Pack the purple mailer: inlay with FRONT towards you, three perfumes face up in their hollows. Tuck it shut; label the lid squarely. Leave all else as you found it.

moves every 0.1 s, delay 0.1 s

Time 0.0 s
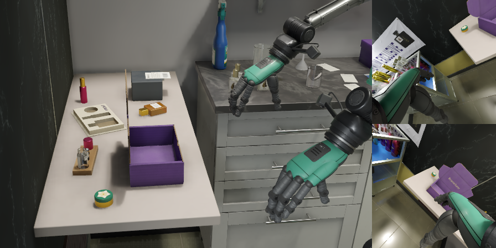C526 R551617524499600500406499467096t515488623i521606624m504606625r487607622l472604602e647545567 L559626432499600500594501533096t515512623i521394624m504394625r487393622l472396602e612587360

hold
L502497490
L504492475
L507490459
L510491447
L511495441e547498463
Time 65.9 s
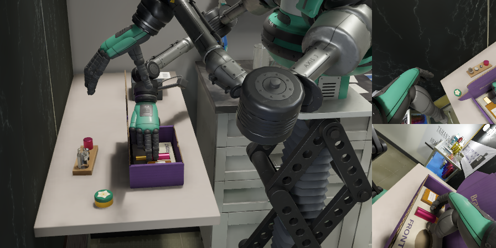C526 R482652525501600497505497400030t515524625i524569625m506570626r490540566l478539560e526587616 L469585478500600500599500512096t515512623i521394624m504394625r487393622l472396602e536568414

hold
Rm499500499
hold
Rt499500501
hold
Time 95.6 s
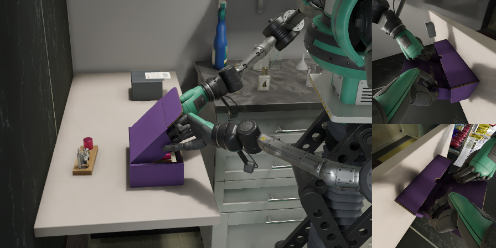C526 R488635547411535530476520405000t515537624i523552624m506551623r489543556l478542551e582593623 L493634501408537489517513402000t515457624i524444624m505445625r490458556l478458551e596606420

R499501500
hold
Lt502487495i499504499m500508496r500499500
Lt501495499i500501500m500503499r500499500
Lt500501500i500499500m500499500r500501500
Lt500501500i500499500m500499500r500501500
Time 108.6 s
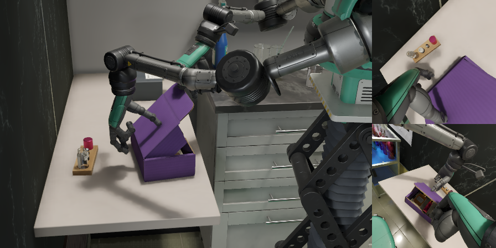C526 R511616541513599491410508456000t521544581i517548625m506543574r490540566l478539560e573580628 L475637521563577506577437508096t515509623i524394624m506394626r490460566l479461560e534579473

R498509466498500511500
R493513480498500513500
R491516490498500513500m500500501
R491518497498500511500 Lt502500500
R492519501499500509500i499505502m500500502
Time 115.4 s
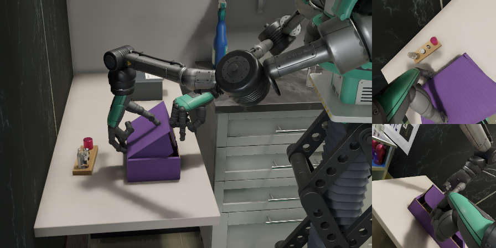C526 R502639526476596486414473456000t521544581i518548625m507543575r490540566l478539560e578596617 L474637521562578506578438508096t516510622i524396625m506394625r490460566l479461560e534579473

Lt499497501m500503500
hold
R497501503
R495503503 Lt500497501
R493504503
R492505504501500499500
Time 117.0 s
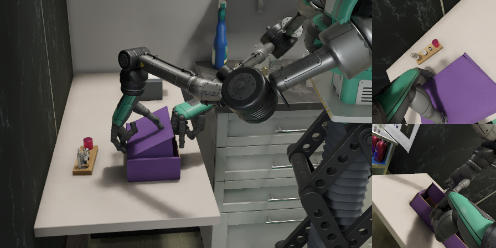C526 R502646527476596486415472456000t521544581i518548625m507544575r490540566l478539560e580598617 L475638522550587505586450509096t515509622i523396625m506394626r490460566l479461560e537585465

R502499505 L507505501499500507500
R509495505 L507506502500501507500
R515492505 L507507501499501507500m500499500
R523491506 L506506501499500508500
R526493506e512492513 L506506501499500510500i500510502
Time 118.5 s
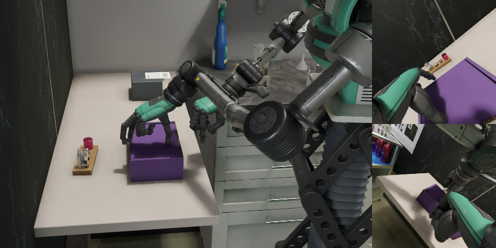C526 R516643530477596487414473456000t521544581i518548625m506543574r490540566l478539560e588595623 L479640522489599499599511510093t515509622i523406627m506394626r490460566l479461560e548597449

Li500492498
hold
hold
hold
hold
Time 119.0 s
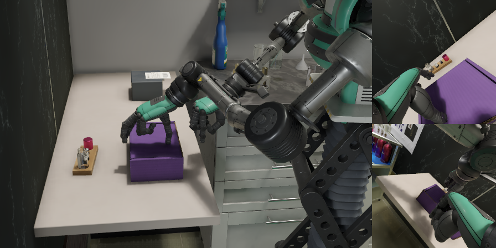C526 R516643530477596487414473456000t521544581i518548625m506543574r490540566l478539560e587595623 L479640522487599499599513510096t515509622i524394624m506394626r490460566l479461560e548597449

hold
hold
hold
Lt501499500
hold
hold
hold
hold
hold
hold
hold
hold
hold
Lt502499501
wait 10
Lt501499500
Ri499501500
Rt500500510i499512503m500500506
Rt498488533i499528505m499505525
Rt495462542i502545502m499530544l501500499
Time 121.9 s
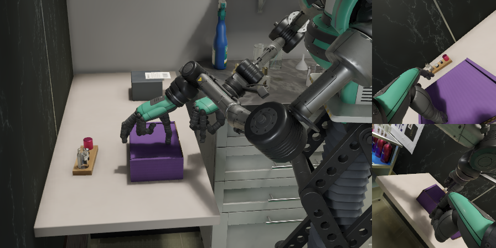C526 R516643530477596487414473456000t521544583i517549625m506543576r490540566l478539560e587595623 L479640522487599499599513510096t516509623i524394624m506394626r490460566l479461560e548597448

Rt495449531i506546498m501552542
Rt497457511i505528497m503551524
Rt499476499i503518496m501532507 Lt502499500
Ri502509498m500517500
hold
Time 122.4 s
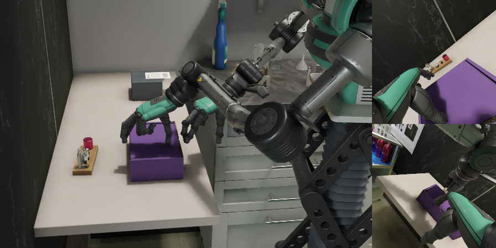C526 R516643530477596487414473456093t515491624i522601626m507598626r490540566l478539559e587595623 L479640522487599499599513510096t515509622i524394624m506394626r490460566l479461560e548597448

hold
Ri501501500
hold
hold
hold
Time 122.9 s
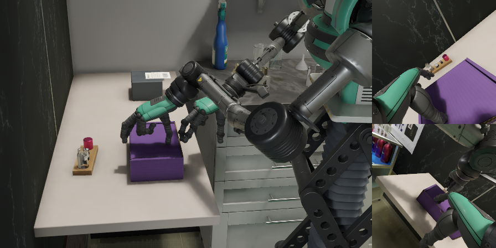C526 R516643530477596487414473456096t515488623i524606624m506606625r490540566l478539559e587595623 L479640522487599499599513510096t516509622i524394624m506394626r490460566l479461560e548597448

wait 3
R496497515500501500500t500503501i500496501m500496500 L499499499
R492494531500502500500t500509501i500491501m500491500 L499496499t503499500
R489492545500504499500t500511501i500488501m500488500 L498491500t501501501
R487491552500505499500t500512500i500488500m500488500 L498488500t498503501
R485491556501505499500t500511500i500489500m500488500 L498486499500501501500t497503501
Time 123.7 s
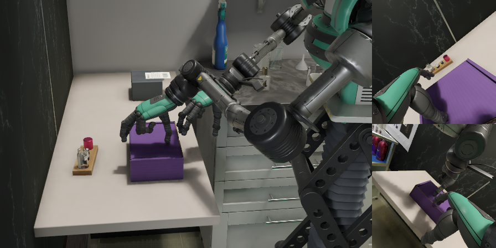C526 R513641541477597487413474459086t515496625i524597626m506598625r490540566l478539559e590588630 L478638522487599498599513510096t518509623i524394624m506394626r490460566l479461560e548597448

R484492556501504499500t500512500i500489500m500488500 L496486496500502501500t498502500e495493494
R483493555501504500500t500514500i500488500m500488500 L493487492500504501500
R482493555501505500500t500512500i500489500m500488500 L490488489500506500500
R483494555501505499500t500511500i500488500m500488500 L488491486500507500500
R482494556501505499500t500508500i500495500m500495500 L487492485501508501500
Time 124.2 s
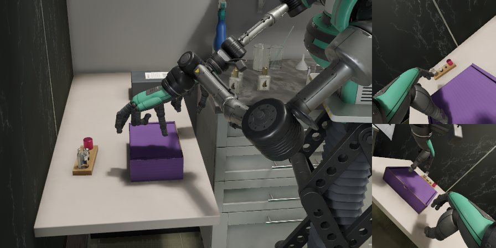C526 R505637571477597490409475466048t515515624i524578626m506579626r490540566l478539559e595568641 L475631519486599499599515504096t515512623i524394624m506394626r490460566l479461560e546594444

R483495556501505499500t500502500i500496500m500496500 L487493484501509501500
R483494556500505500500t500503500i500498500 L486493484500509501500
R484494555500505500500t500503499i500496499m500496499r500500499 L486493484500509501500
R485494556501505499500t500501500i500499500m500499500r500501500 L486494483500509501500
R486493556501505499500t500501500 L486494483500509501500
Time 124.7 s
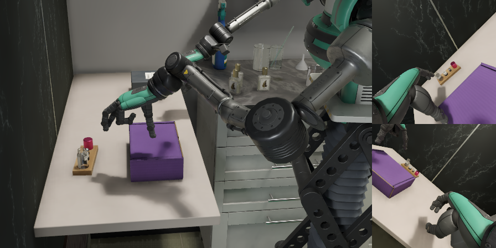C526 R497633601478597493406476475032t515523624i524570625m506570625r490540566l478539559e599555644 L468627511484599502598516488096t515512623i524394624m506394626r490460566l479461560e546590435

R487493557501505499500 L486493483500508500500
R488492557501505500500 L488493481500505496500
R491492558501505500500r500499500 L490495479499502493500
R494491558501505499500 L491497479499501492500
R496491556500504499500 L491499479498500492500e494488496
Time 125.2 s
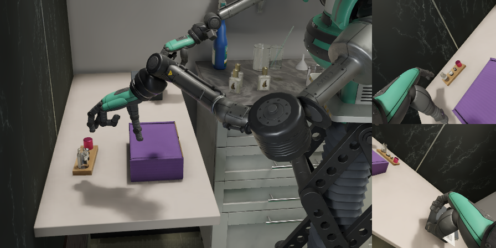C526 R491629632478598496404478483032t515524624i524570626m506570625r490541566l478539559e600551645 L461624502489599503597511477096t515512623i523394624m506394626r490460566l479461560e545584429

R498491543500503500500 L493500483498500493500
R499494528501503500500 L496501489499500495500
R500497516 L498501494
R500498508 L498500497500500499500
R501499503 L499500499
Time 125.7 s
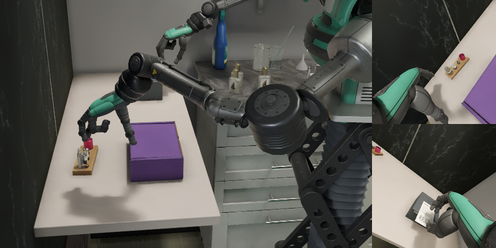C526 R490626652479598498403479488032t515524624i524570626m506570625r490540566l478539559e599551645 L458624494499600500597501477096t515512623i523394624m506394626r490460566l479461560e543581428

hold
R500500500
R500500500
hold
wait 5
Re501503499
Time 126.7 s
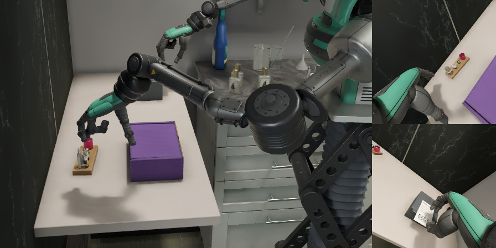C526 R490626653479598498403479488032t515524624i524570626m506570625r490540566l478539559e599551645 L458625494500600500597500477096t515512623i523394624m506394626r490460566l479461560e543581428

hold
Re501506499
Re504508499
hold
Re503509499
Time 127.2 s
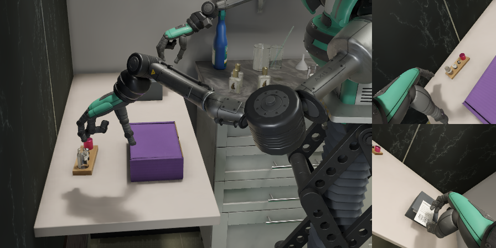C526 R490626653479598498403479488032t515524624i524570626m506570625r490540566l478539559e600553645 L458624494500600500597500477096t515512623i523394624m506394626r490460566l479461560e543581428

Re503514499
Re505517498
R500500500499500501500e506518497 L500499499
R501504500499500505500e509518496
R504509500499500508500e512518496
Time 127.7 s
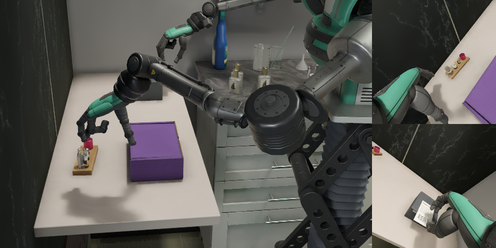C526 R490626653478598497403478488032t515524624i524570626m506570625r490540566l478539559e603560643 L458624494500600500597500477096t515512623i523394624m506394626r490460566l479461560e543581428

R505512501499500511500e516528492
R506515502498500513500e518542485
R506516503498500514500e518549478
R506516502498500515500e514551472
R505516502498500515500e509550468
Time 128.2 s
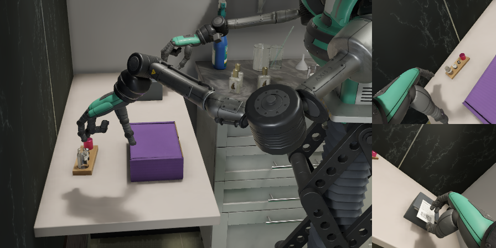C526 R492633653457590495410457489032t515524624i524570626m506570625r490540566l478539559e611577637 L458624494500600500597500477096t515512623i523394624m506394626r490460566l479461560e543581428

R502515501498500514500e501544467
R496512499499500511500
R490508498499500509500
R490504498499500506500
R494501499
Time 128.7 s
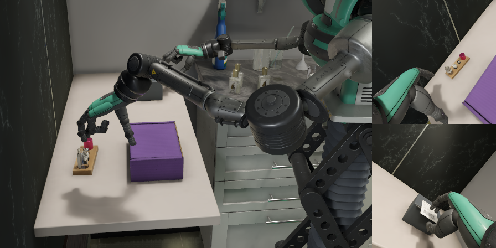C526 R490639653439579492422438491032t515524624i524570626m506570625r490540566l478539559e610598623 L458624494500600500597500477096t515512623i523394624m506394626r490460566l479461560e543581428

R497499500
hold
hold
hold
R500502499
R499504499501500501500
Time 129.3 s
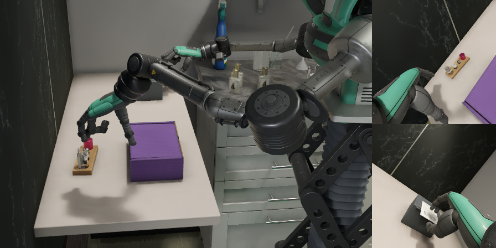C526 R489639653438578492422438491032t515524624i524570626m506570625r490540566l478539559e608599621 L458625494500600500597500477096t515512623i523394624m506394626r490460566l479461560e543581428

hold
hold
hold
Rt500502500i500496500m500497500
Rt500505500i500494500m500495500
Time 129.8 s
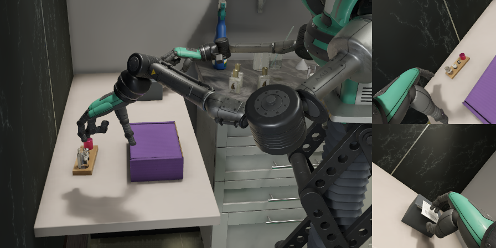C526 R488640653437578493423437490031t515524624i524570626m506570625r490540566l478539559e607600620 L458625494500600500597500477096t515512623i523394624m506394626r490460566l479461560e543581428

Ri500494500m500495500
Rt500504500i500494500m500495500
Rt500504500i500494500m500495500
Rt500504500i500494500m500494500
Rt500504500i500494500m500494500
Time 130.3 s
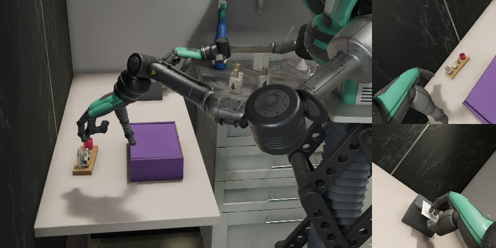C526 R488640653437578493423437490016t515530624i524560626m506562626r490540566l478539559e607600620 L458625494500600500597500477096t515512623i523394624m506394626r490460566l479461560e543581428

Rt499504500i500494500m500494500
Rt499504500i500494500m500494500
Rt500505500i500497500m500499500
Rt500504498i499497498m500498498
Rt501508497i499496498m500496497r500501498l501500498
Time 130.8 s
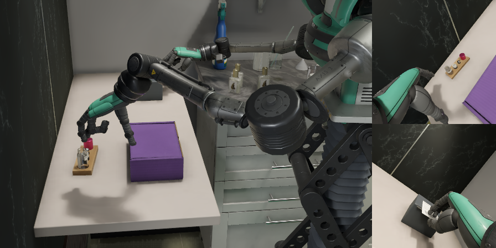C526 R488640653437577493423437490007t515534625i524555626m506557626r490540566l478539559e607600620 L458625493500600500597500477096t515512623i523394624m506394626r490460566l479461560e543581428

Rt501510496i498493497m500494497r500500497
Rr500500497l501501497
Rm499494497r500500497
Rt501506498r500500497l501500498
Rr500500497l500500498
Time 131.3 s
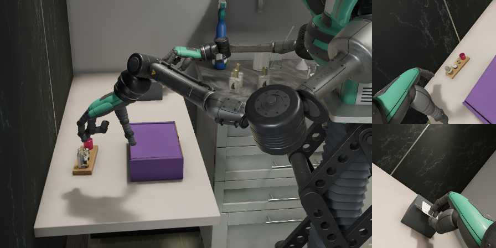C526 R488639653437577493423437490002t515538623i524554626m506556625r490540562l479540556e607600620 L458625493500600500597500477096t515512623i523394624m506394626r490460566l479461560e543581428

Rr500500497l500500498
R501502500l500500498
R502502500499500499500r500501497l500501498
Rl500501498
hold
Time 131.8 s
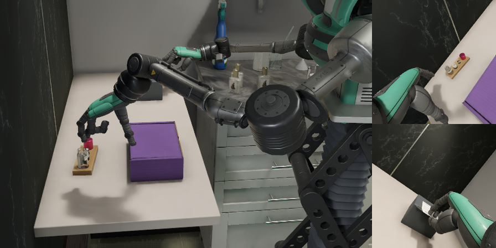C526 R488639653437577492423437491002t515538623i524554626m506556625r490540558l479541553e607600620 L458625493500600500597500477096t515512623i523394624m506394626r490460566l479461560e543581428

Rr499501499l500501499
Ri499493497l500501499
Rr500501499
hold
R501501500
R501500500r499502499
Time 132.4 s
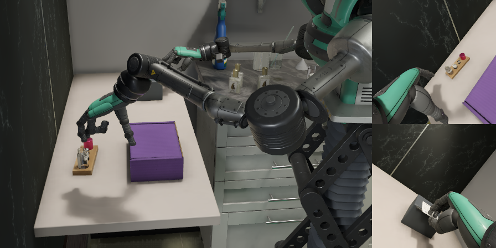C526 R488639653437577492423437491002t515538623i524554625m506556625r490542556l478542551e607600620 L458625493500600500597500477096t515512623i523394624m506394626r490460566l479461560e543581428

R500498499501500499500
R499497499
R499497499500500499500i498494498m500496499
R499498500m500498500
hold
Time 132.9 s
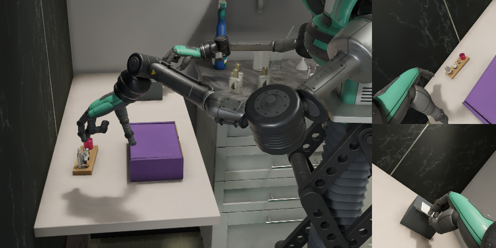C526 R488638653438578493423437491000t515538623i524552625m506553624r489543556l478542551e608599621 L458625494500600500597500477096t515512623i523394624m506394626r490460566l479461560e543581428

hold
R500495500m500498499 L501499502
R501489500 L501499504
R502482500t502505499i499495498 L502498505500500501500
R503477500 L502498506500499502500
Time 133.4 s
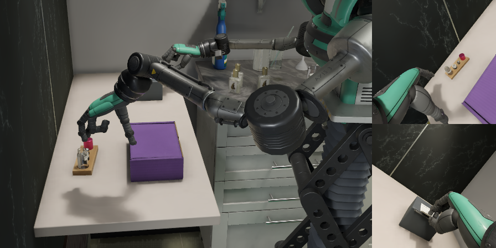C526 R488636653438578492422438491000t515538623i523552625m506552624r489543556l478542551e608598622 L458624494500600500597500477096t515512623i523394624m506394626r490460566l479461560e543581428

R503470500t501505499 L503498506500499502500
R503466499m500498499e513480516 L502499506500500502500
R502465493e514478516 L502499506
R501468483500500501500m500497499e515481512 L502499506500500501500
R500482465500500503500e515491503 L502499506501500502500
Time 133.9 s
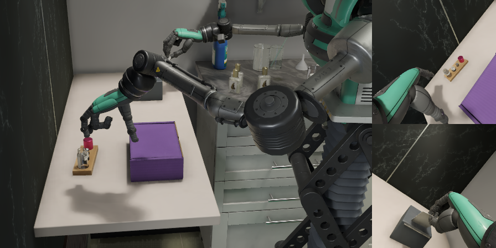C526 R489621652438578493422438491000t515539623i523550624m506552624r489543556l478542551e615589629 L459624498497600500597503477096t515512623i523394624m506394626r490460566l479461560e543582429

R499496451499500505500i499496499e513500497 L502499506501500502500
R499504444499499505500e511504495 L502499505
R499504444499499505500e507502497 L502500506500499501500
R499503444499500505500t501506498i499495498e503496502 L501499507500499502500
R500502444499500505500e497490507 L502499507500500502500
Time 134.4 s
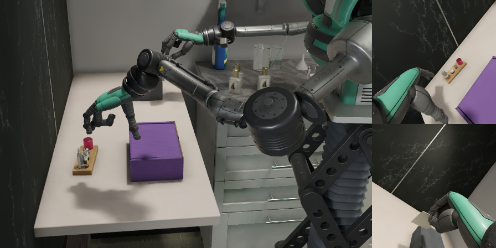C526 R488617627433573492427432491000t515539623i523550625m506552624r489543556l478542551e621587629 L460623501494600501597506478096t515512623i523394624m506394626r490460566l479461560e543583430

R501501443499499506500e491489510 L502500506500500502500
R502502444499500505500e488494507 L502500506
R503501444499500505500e487504500 L502501506501500501500
R503500444499500505500e489515492 L502500506501500502500
R503500444499499505500e490523485 L502500506
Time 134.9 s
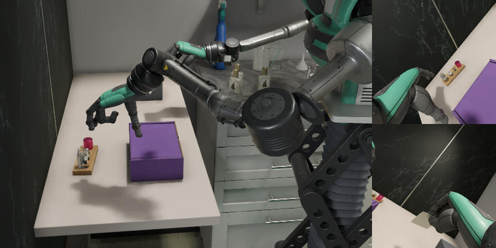C526 R488618597426567491434425492000t515539623i523550625m506552624r489543556l478542551e617583633 L461623504491600502597509478096t515512623i523394624m506394626r490460566l479461560e543583431

R503500444499499505500e492529480 L502500506500500502500
R503500444499499505500e493531475 L502500506
R504501444499500505500e493532471 L502501507500500502500
R503500444500500505500e494531467 L502500507
R503502445500499505500 L502502506501500501500
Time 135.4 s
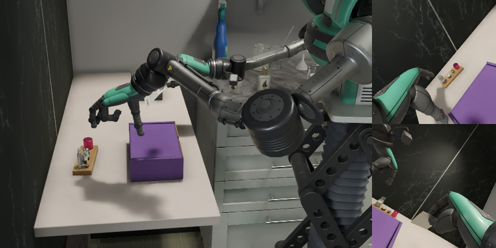C526 R489618567420559490441419493000t515539623i523550625m506552624r489543556l478542551e612598622 L462623508487599502597513478096t515512623i523394624m506394626r490460566l479461560e543585433

R503502445499499505500 L502501505501499502500
R503503445499499504500 L502501506
R502506449499500504500 L502501506500500502500
R500509456499500504500 L502502506
R499512473 L502502505500500501500
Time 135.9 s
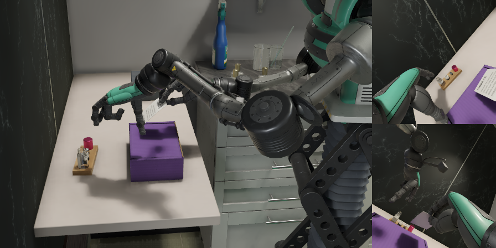C526 R490620538415552490448415493000t515539623i523550625m506552624r489543556l478542551e608612601 L463624511484599503596516479096t515512623i523394624m506394626r490460566l479461560e543586434

R498511490 L501501503
R498509499 L500500502
R499504501
R499502501
hold
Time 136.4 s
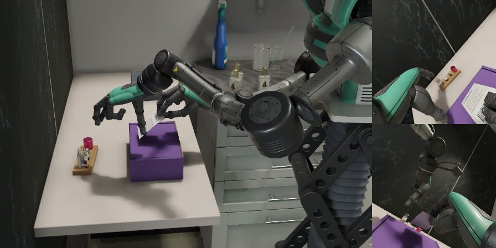C526 R489624531414550489450414493000t515539623i523550625m506552624r489543556l478542551e605614596 L463625513484599503596517479096t515512623i523394624m506394626r490460566l479461560e543587435

R500500500
hold
hold
R500504501498501500500 L501502503
R499509501496502500500t500507498i499497499 L500505506
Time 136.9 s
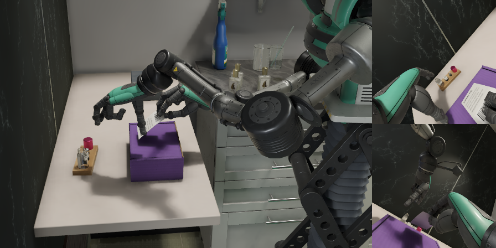C526 R489625531414550489450414494000t515539623i523550625m506552624r489543556l478542551e605614596 L463625512484599503596517479096t515512623i523394624m506394626r490460566l479461560e543587435

R499512500495502500500 L500507508500501501500
R500514500495503499500 L500507510
R504515501496502499500 L500508510
R508514501i499495498m499497499 L500509510501500500500
R509513501 L500509510
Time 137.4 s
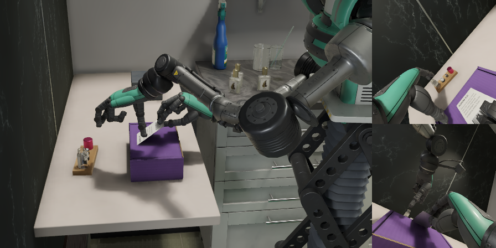C526 R489632531414550488449414502000t515539623i523551625m506552624r489543556l478542551e605615594 L463629517483598503596517478096t515512623i523394624m506394626r490460566l479461560e543588439

R508512501 L501508509500501500500
R506510501 L500506507
R503507500 L500504505
R501503500
hold
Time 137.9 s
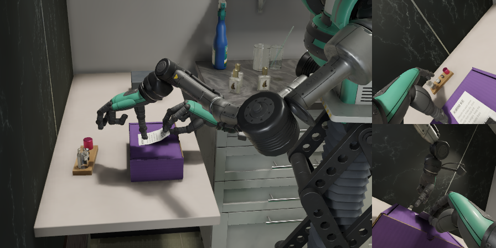C526 R492637532414550488449414502000t515539623i524550625m505552625r489543556l478542551e606615595 L463632521483598504596517477096t515512623i523394624m506394626r490460566l479461560e543590442

hold
L498501506
L497503513
L496504520
L496505522501500500500e494499518
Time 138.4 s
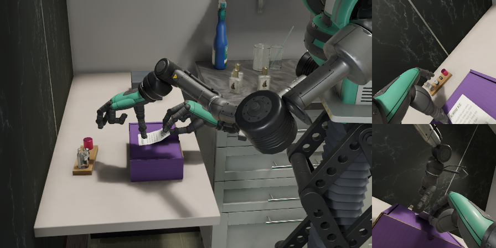C526 R492637532414550488449414502000t515539623i524550625m505552625r489543556l478542551e606615595 L462633524483598504596517477096t515512623i523394624m506394626r490460566l479461560e542590445

L496507519
L497509514
L499509509
L500509504
L500507501
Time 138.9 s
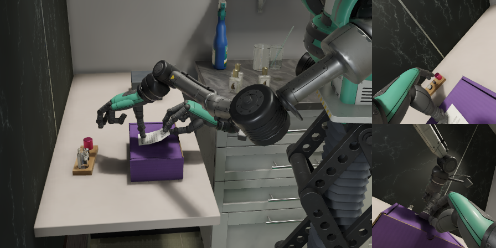C526 R492637532414550488449414502000t515539623i524550625m505552625r489543556l478542551e606615595 L461638532483598504596517478096t515512623i523394624m506394626r490460566l479461560e541590453

L500504500
hold
hold
Rt500503499i499498499m500498499
Rt500499500i500499500m500499500
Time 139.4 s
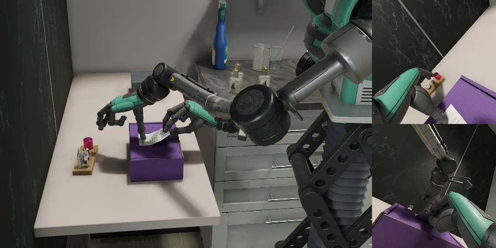C526 R492637532414550488449414502000t515539623i523550625m505552625r489543556l478542551e606615595 L461639533483599505596517477096t515513623i523394624m506394626r490460566l479461560e541591454

Ri500501500m500501500
Rt500498500i500502500m500502500
Rt500498500i500503500m500503500
Rt500497500i500504500m500504500
Rt500496500i500504500m500504500 Lt501499500
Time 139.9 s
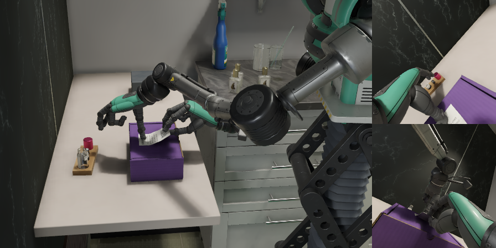C526 R493637532414550488449414502002t515536623i523552625m506554625r489543556l478542551e606615595 L461639533483599505596517477096t515513623i523394624m506394626r490460566l479461560e541591454

hold
Rt501497500
hold
hold
Rt501500500
